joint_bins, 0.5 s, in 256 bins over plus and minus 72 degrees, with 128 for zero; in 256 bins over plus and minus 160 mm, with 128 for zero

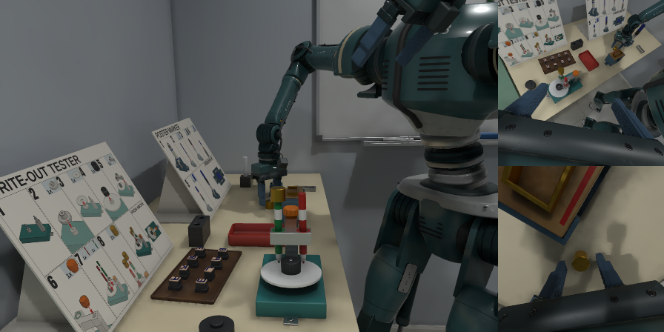R joints 38 100 -88 118 -110 42 -77, 213 -466 27, 0 0 -100, 97 24 0, 50. L joints 63 50 -19 133 -70 95 5, 320 134 428, 17 -65 -74, -97 -25 -1, 110. Torso joints 457. Base. Camera 804 661 402, -41 -89 -20, -90 43 -3

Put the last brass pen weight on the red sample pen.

127 125 127 126 125 128 130 24 128 128 128 128 128 128 128 255 128 128 128 128
